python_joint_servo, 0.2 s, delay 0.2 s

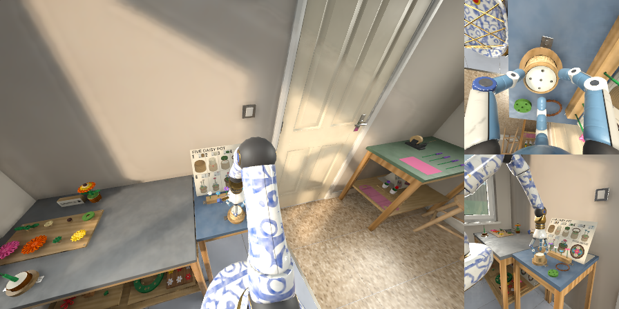R joints 15 36 2 111 -3 32 17, 482 -103 75, 1 -1 -100, 89 -46 1, 62, tips 0 -39 146, 34 19 147, -34 20 146. Torso joints 511. Base. Camera 21 117 811, 74 -32 -59, -39 -92 0
arm.servo_j([0.265, 0.633, 0.038, 1.945, -0.061, 0.557, 0.298])
arm.gripper.move(0.062)
arm.move_thumb(0.000, -0.039, 0.146)
arm.move_index(0.034, 0.019, 0.147)
arm.move_middle(-0.034, 0.020, 0.146)
torso.move(0.511)
base.move(0.000, 0.000, 0.000)

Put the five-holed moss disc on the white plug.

arm.servo_j([0.415, 0.600, 0.050, 1.957, -0.051, 0.585, 0.151])
arm.gripper.move(0.072)
arm.move_thumb(0.000, -0.044, 0.146)
arm.move_index(0.038, 0.022, 0.147)
arm.move_middle(-0.038, 0.022, 0.147)
